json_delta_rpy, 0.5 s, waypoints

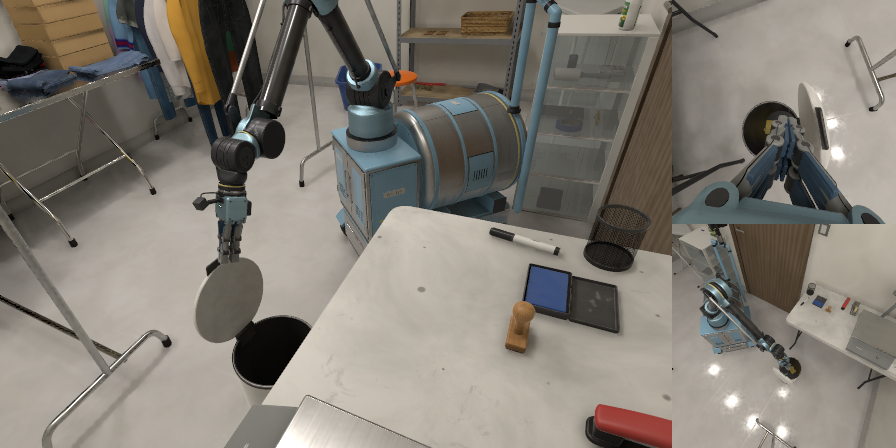R 867 551 657, 29 27 -92, 29 -94 -18, 0. Camera 809 1402 1295, -21 -79 -58, -95 31 -8

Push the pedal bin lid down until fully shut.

{"arm": {"position": {"x": 65.1, "y": -85.0, "z": 2.8}, "rotation": {"roll": 4.3, "pitch": 3.2, "yaw": -8.1}}}
